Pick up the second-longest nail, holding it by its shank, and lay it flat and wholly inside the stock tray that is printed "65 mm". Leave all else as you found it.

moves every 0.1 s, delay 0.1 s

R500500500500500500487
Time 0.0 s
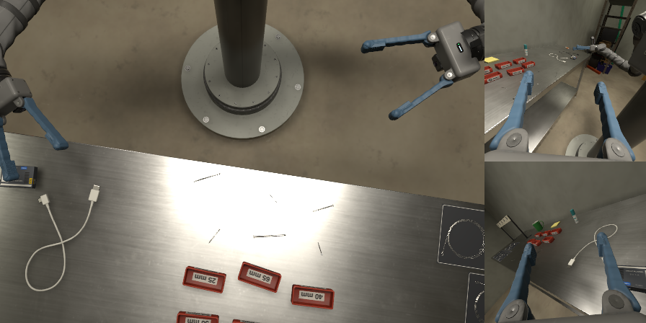C583 R393707274545509411414532460124e397721406 L559690310406512468467501595124e615719406

R508500497
R520501493500500500473
R539503488
R556504484500500500484
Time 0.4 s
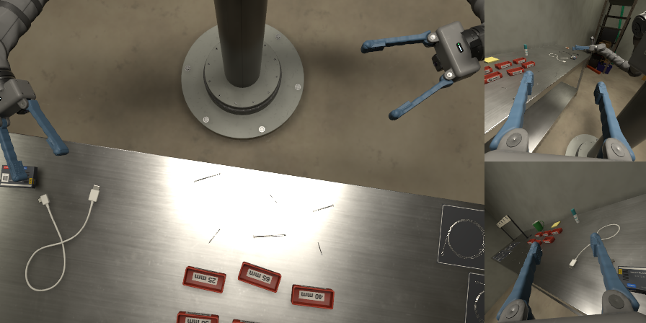C583 R397707273545509411414532460097e398721406 L559690310406512468467501595124e615719406

R564505484503494503500
R563505487507486507487
R556506491511477512500
R551508495514470516486e431467454
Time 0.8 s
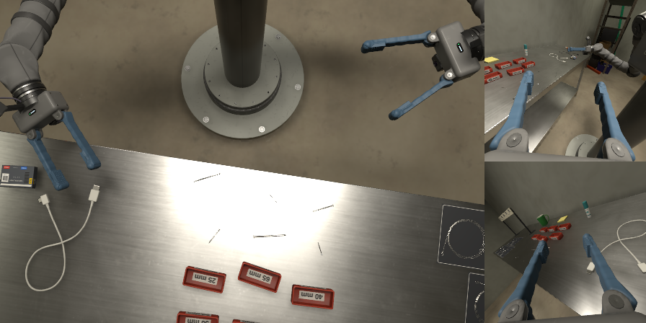C583 R416709268552514416417531454071e399723403 L559690310406512468467501595124e615719406

R548509498514466519500
R546509499514465521487
R545509500513465522500
R545509501511466524486
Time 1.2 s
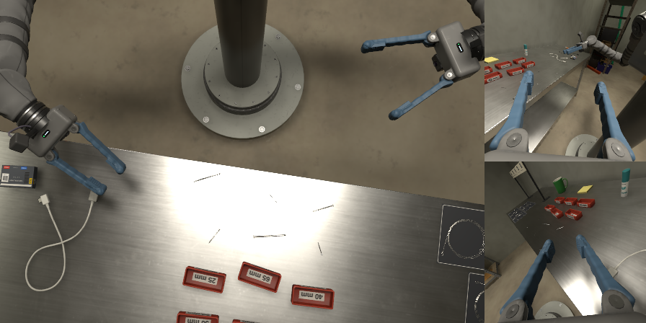C583 R434712267574541447435523428045e371707381 L559690310406512468468501595124e615719405

R544511502509466525500
R544511504507466526487
R537511504505470524500
R528509503503477519500
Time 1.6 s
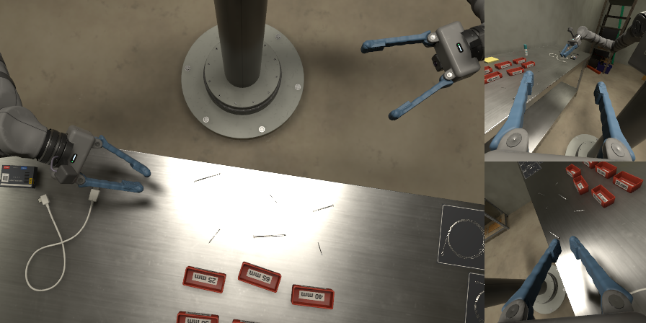C583 R447715267574563477458517411018e360691359 L559690310406512468468501595124e615719405

R520507503501482515500
R516506502500486512500
R515506501500487511495e508478464
R516507502499486512500e517506466
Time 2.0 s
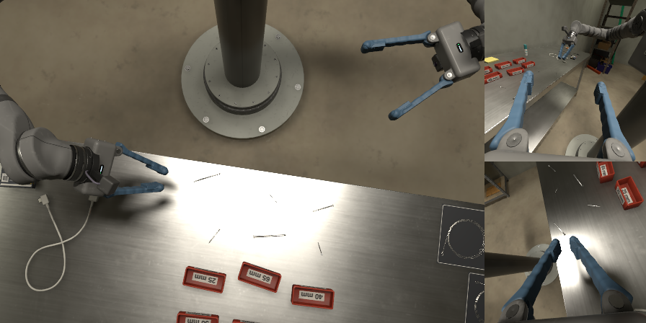C583 R454717268565576493475512404014e358671338 L559690310406512468468501595124e615719405

R519510502498483513500e527529463
R523511503498481515500e536538459
R528514503497478518500e543535453
R532518504494475522500
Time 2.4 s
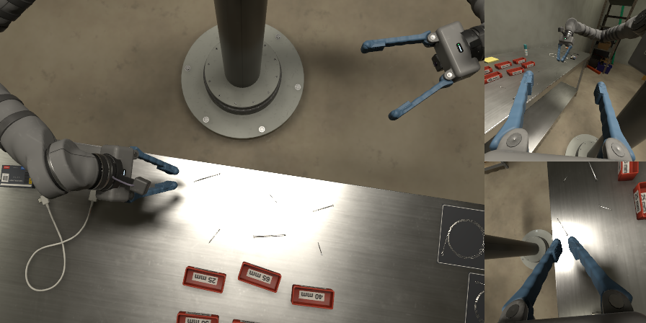C583 R460721269554584503491509401013e364676327 L559690310406512468468501595124e615719405

R532522503492473524500
R528524503490474523500
R521525502492479518500
R514526502494486511500
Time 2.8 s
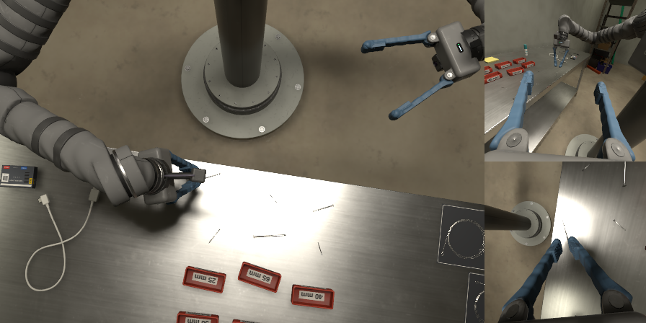C583 R470728270529595507519502402013e380683310 L559690310406512468468501595124e615719405

R508523501
R504515501
hold
hold
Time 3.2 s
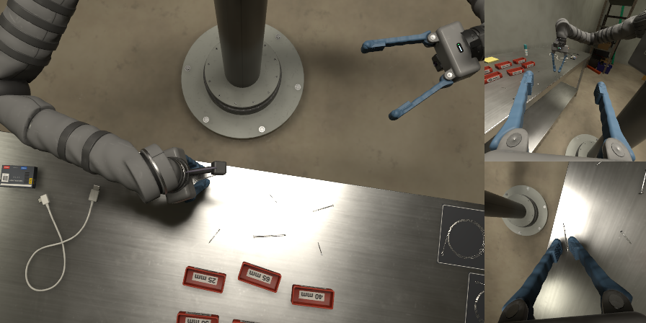C583 R473735270522597506528500404013e386684305 L559690310406512468467501595124e615719405

R500501500
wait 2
R501502500501501500500
R503504500501501499500
R504506500501502499500
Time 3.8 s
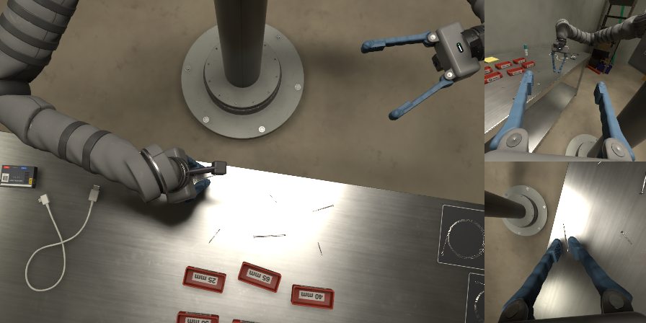C583 R473735270522597506527500404013e386685306 L559690310406512468467501595124e615719406

R504506500
R503506500500501499500
R502506500
R501506500
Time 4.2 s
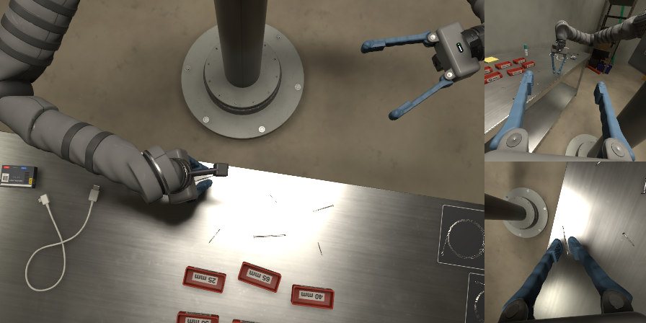C583 R474737270523597507526500403013e386686306 L559690310406512468467501595124e615719406

R501505500
R500504500
R500504500
R500504500
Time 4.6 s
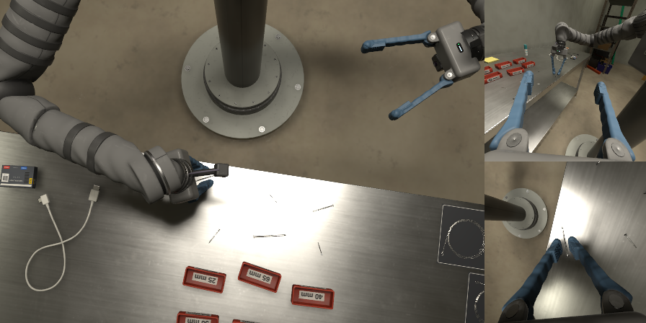C583 R474739270524597507526500403013e386687306 L559690310406512468467501595124e615719406

R500504500
R500504500
R500500500
hold
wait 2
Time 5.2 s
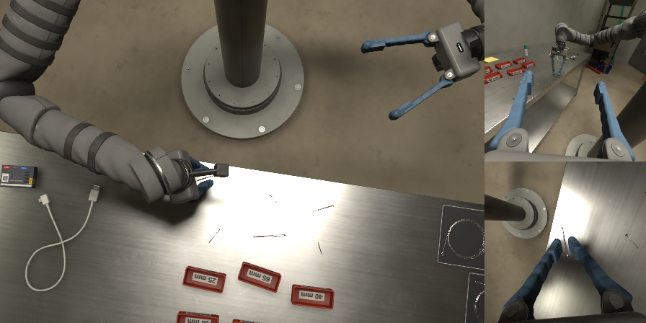C583 R474739270524597507526500403013e386687306 L559690310406512468467501595124e615719406

hold
hold
R500500500500500500493
hold
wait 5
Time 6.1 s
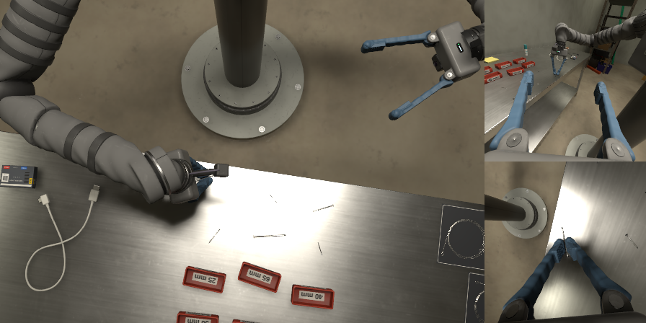C583 R474739270524597507526500403003e386687306 L559690310406512468467501595124e615719406

R496501498499500501500
R490501497499499504500
R487502494498494507500
R487501491497487508500
R488501486497479508500
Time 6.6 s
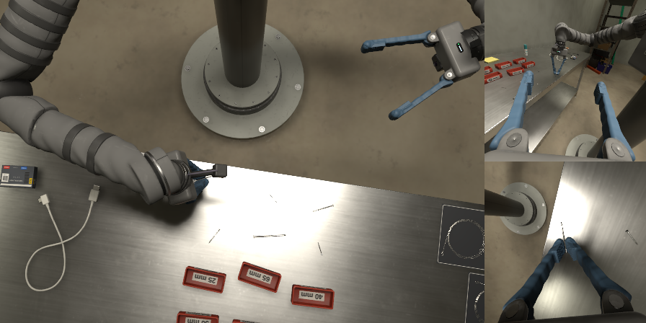C583 R471740269519598506529500404003e386686306 L559690310406512468467501595124e615719405

R487501481497472507500
R484501476497470506500
R479501471498470504500
R473500469498481502500
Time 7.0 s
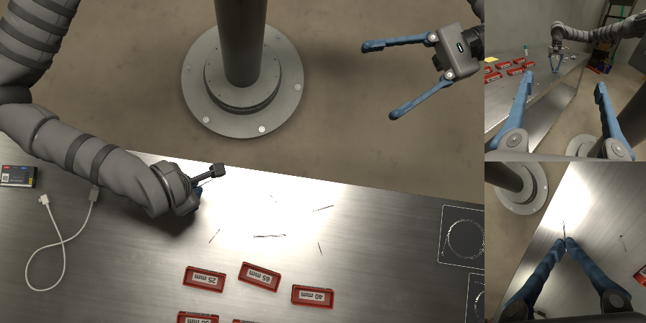C583 R466740262509599506559500419001e389679301 L559690310406512468467501595124e615719406

R468501471500496501500
R467500479500513500500
R470501489500525500500
R475500498500532499500e480504519
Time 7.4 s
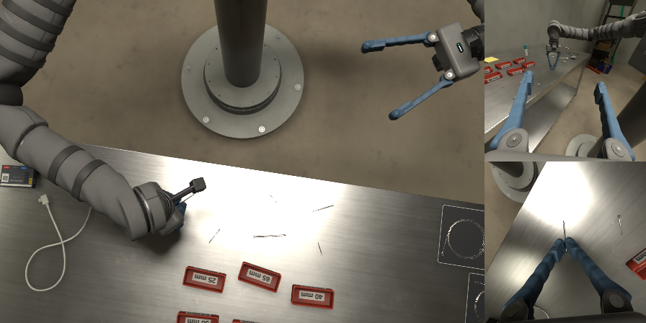C583 R457740255508599507559501419003e386677301 L559690310406512468467501595124e615719406

R479500504501535497500
R483499508502535493500
R486499509502534489500
R488499511502533487500
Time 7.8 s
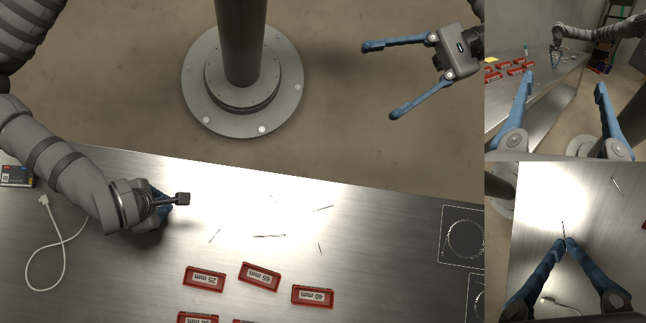C583 R451740256515599504524500403002e379678308 L559690310406512467467501595124e615719406

R490499512501533485500
R491499513500533487500
R492499515499534489500
R494499516499535493500
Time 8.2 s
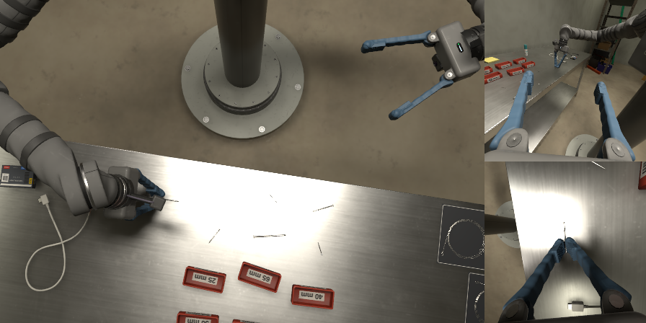C583 R447739260530595495487499401002e369677319 L559690310406512467467501595124e615719406

R495500517499535496500
R496500517500536498500
R498500517500536499500
R500500517501536500500e495497509
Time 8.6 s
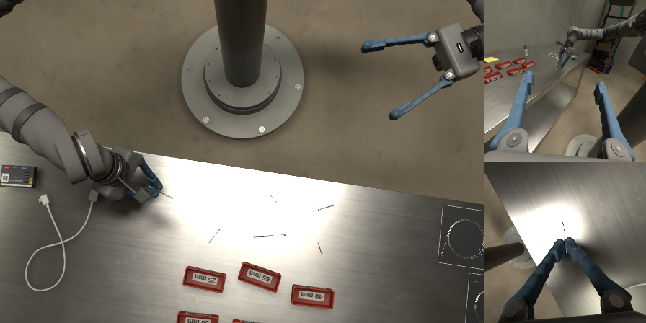C583 R445739265529594482450499414002e362670328 L559690310406512468467501595124e615719406

R501500518501536500500e499506505
R503500517501536501500e503514501
R504500517501536501500e507521498
R506500516502536501500
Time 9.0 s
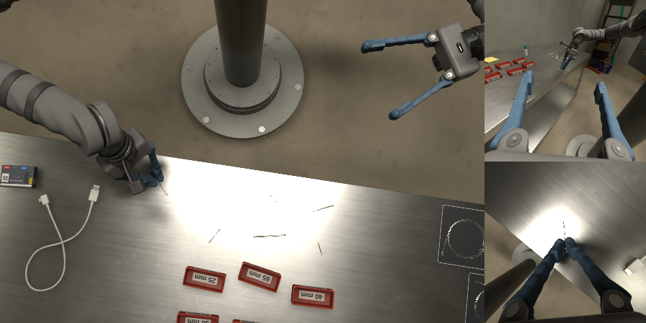C583 R446739271520594473420500440002e361670330 L559690310406512468467501595124e615719406

R507501516504536501500
R509501515505536501500
R511501515506536501500e524518473
R511501516507532502500e522507470
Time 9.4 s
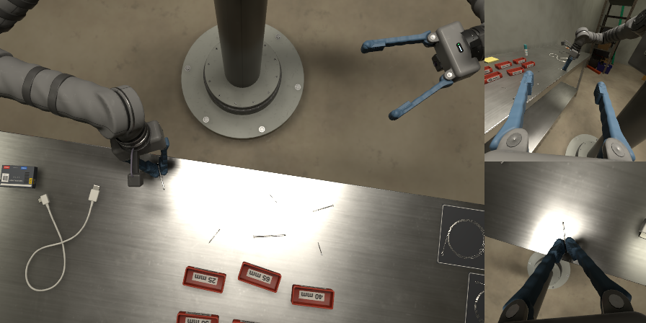C583 R448739275508595471403501476002e365680328 L559690310406512468467501595124e615719405

R509501517508527502500e518499472
R506502518510520501500e514499480
R504502519510514500500e508498488
R503503517509509500500
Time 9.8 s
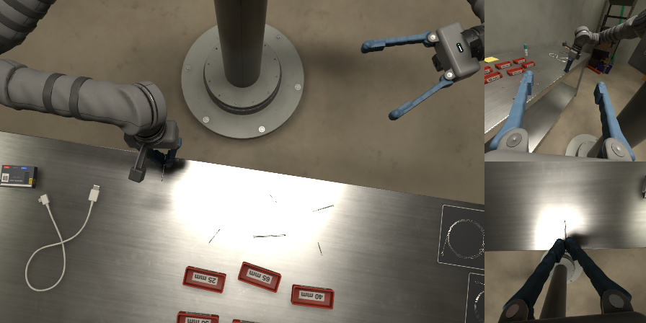C583 R451740282499598480400500508002e372681318 L559690310406512468467501595124e615719405

R502502513506505500500
R501501508504503500500
R500499503
hold
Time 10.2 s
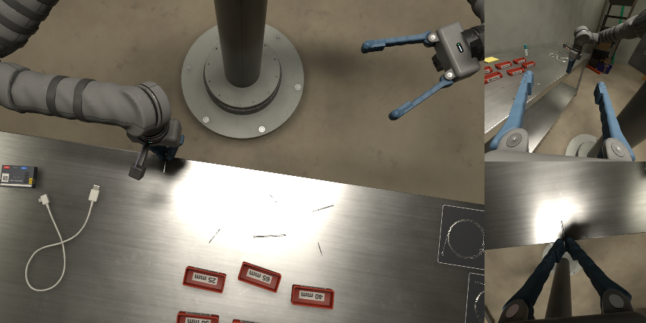C583 R452740285498599485401500512003e373681317 L559690310406512468467501595124e615719406

hold
hold
R500500500500500500511
hold
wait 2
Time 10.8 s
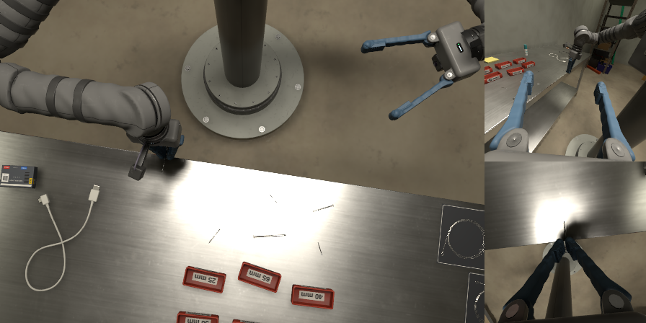C583 R452740285498599486401500513003e373681317 L559690310406512468467501595124e615719406

hold
hold
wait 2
R500497500497501501500
R500495499495503502500e502493494
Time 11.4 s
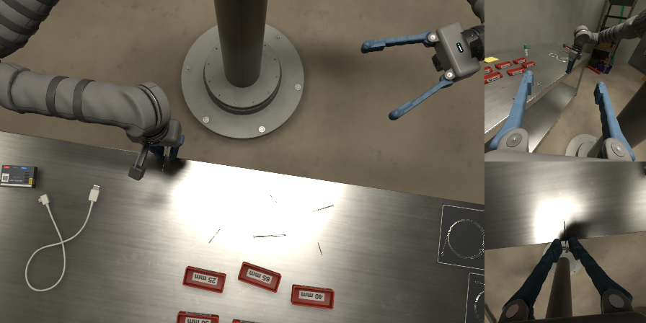C583 R452740285498599486401500513014e373681317 L559690310406512468467501595124e615719406

R500493499493504503500e503484488
R499493500492505504500e503475483
R499493500493504504500e504470481
R499495500493504504500e506467480
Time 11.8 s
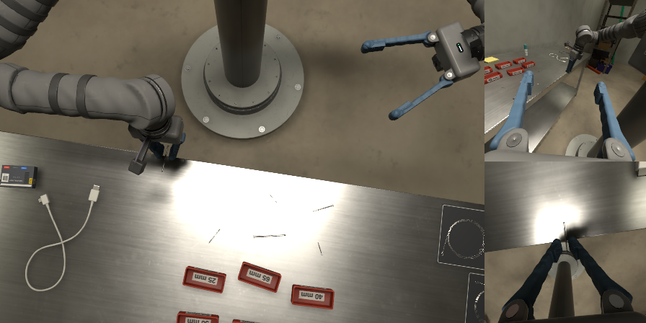C583 R452738285494598479401498516014e374677314 L559690310406512468467501595124e615719405

R499497500494504504500e508467479
R499498500494504504500e510465478
R500499501494504504500e514463476
R500499501494504504500e519459474
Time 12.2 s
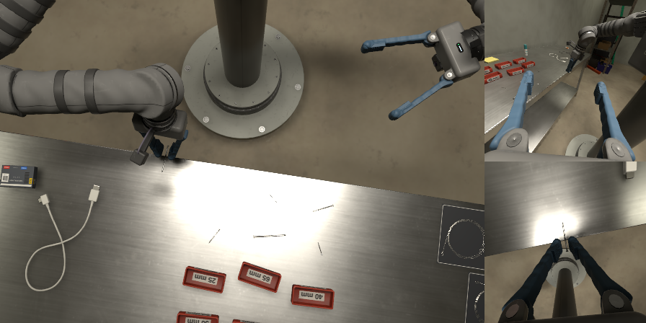C583 R452737285489595472402495521014e376667307 L559690310406512468467501595124e615719405

R501500501493504505500e527454470
R498499500492505506500e536448467
R497499500491506508500e548445463
R495499500490507509500e561445463
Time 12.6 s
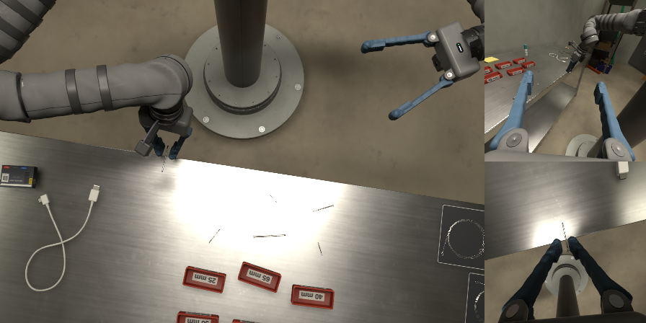C583 R452737285483592465404492526014e384653298 L559690310406512468467501595124e615719405

R495500500489507510500e570452464
R496501499489506510500e571463470
R497503499492504507500e554479480
R498506499e534491488
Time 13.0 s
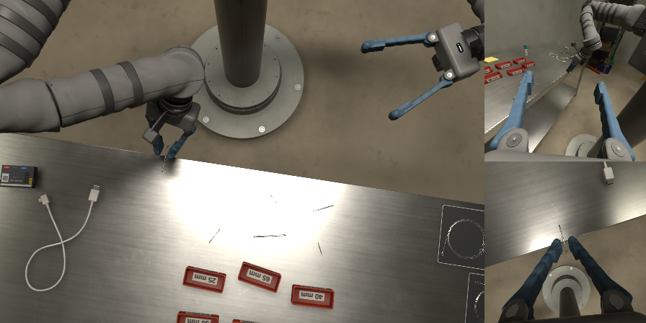C583 R451737285472585456407486534014e404638286 L559690310406512468468501595124e615719405

R499507500e517498494
R500507500e510500497
R500506500e506501498
R500505500e505501498
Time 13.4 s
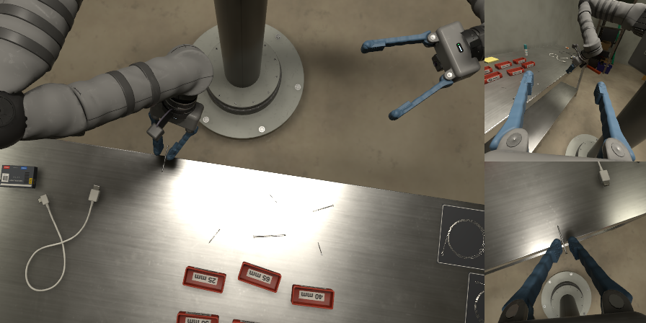C583 R451739285468582453408485536014e412635283 L559690310406512468467501595124e615719405

hold
hold
hold
R500502501501500500495
hold
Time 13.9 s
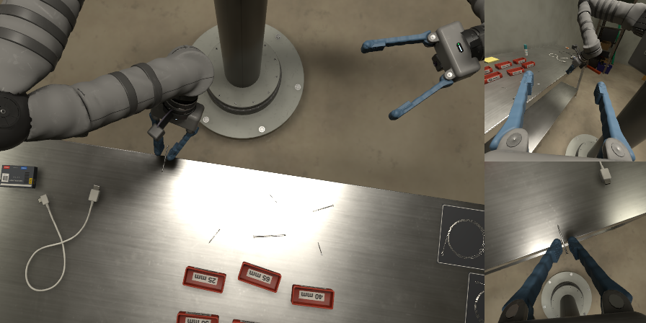C583 R451740285468582453408485536013e414635283 L559690310406512468467501595124e615719406

hold
hold
hold
hold
R500500500500500500493
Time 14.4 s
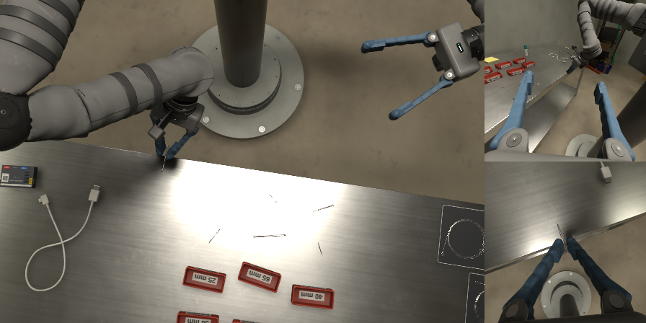C583 R451740285468583454408484536006e414636283 L559690310406512468467501595124e615719406

hold
hold
hold
R500499499
R501495496
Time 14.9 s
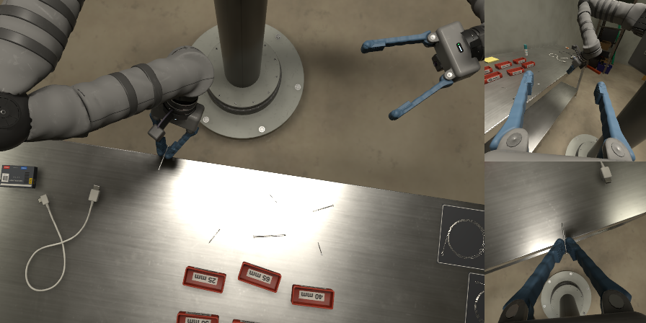C583 R451740285468583454408484536001e414636283 L559690310406512468467501595124e615719406

R503489491500499500500
R508484483503494502500
R514481474506486504500
R522480465510478506500
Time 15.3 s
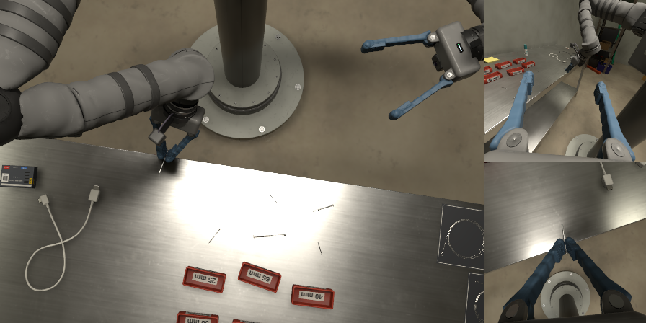C583 R452737282469583454407483533001e412633284 L559690310406512468467501595124e615719406

R528480459512472508500
R532482455513469508500
R535483453512467508500
R535485452512466507500e501492502
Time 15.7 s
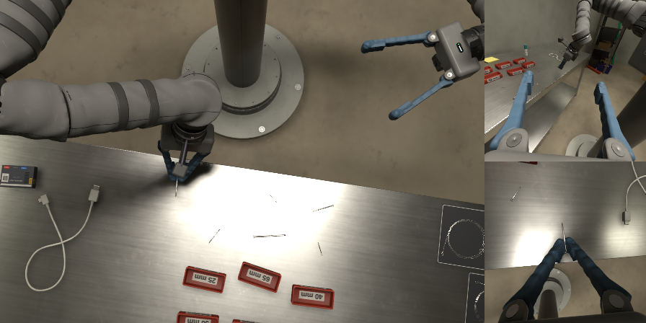C583 R461731269474587457404472501001e411625286 L559690310406512468467501595124e615719406

R536487451511466507500e501502499
R537488451510465506500e502508497
R537490451510465506500
R537491452509464506500
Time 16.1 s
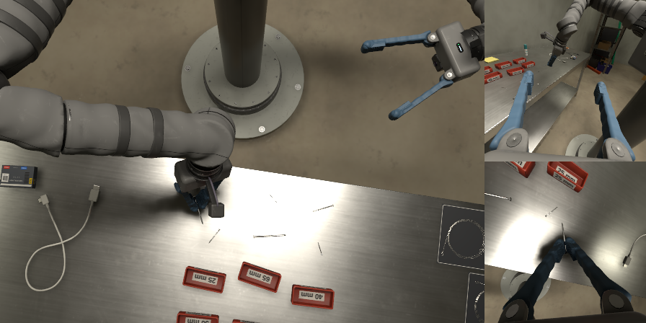C583 R472727253483590461413467462001e412624286 L559690310406512468467501595124e615719406

R537492452508464506500e516509493
R538493452507464505500e518512492
R538495452506464505500
R538497451505464504500
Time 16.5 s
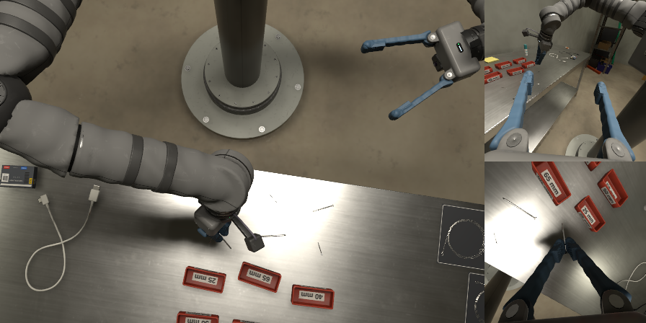C583 R485724235492594465441468426001e419627283 L559690310406512468467501595124e615719405

R537499452505464504500
R534501456504467503500
R530503462503471503500
R523505470501477502500
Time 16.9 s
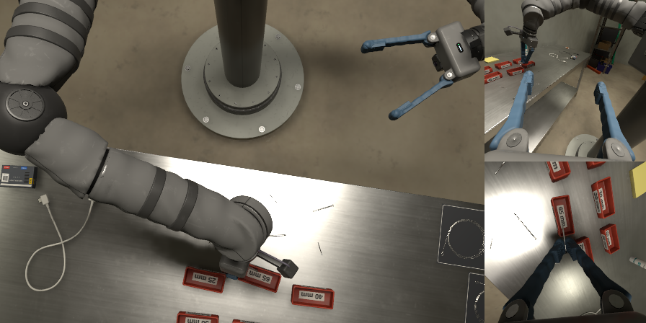C583 R495724222500595469471471409001e427630281 L559690310406512468467501595124e615719405

R517506477500482501500
R510505486500489501500
hold
hold
